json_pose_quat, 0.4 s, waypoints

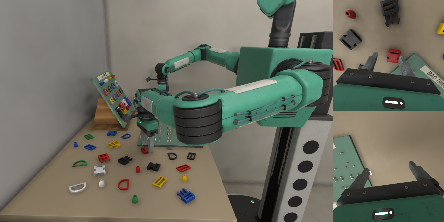R 525 -385 85, 0 0 -100, 0 -100 0, 110. L 572 99 38, 0 0 -100, 50 -87 0, 60. Base. Camera 493 850 453, 0 -95 -33, -100 -1 2
{"right": {"position": [0.525, -0.385, 0.085], "rotation": [0.001, -1.000, 0.000, -0.001], "gripper": 0.110}, "left": {"position": [0.572, 0.099, 0.038], "rotation": [0.000, -0.966, -0.258, 0.001], "gripper": 0.060}, "base": [0.000, 0.000, 0.000]}

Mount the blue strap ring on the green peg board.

{"right": {"position": [0.525, -0.385, 0.084]}, "left": {"position": [0.583, 0.087, 0.014], "rotation": [0.000, -0.966, -0.260, 0.000]}}
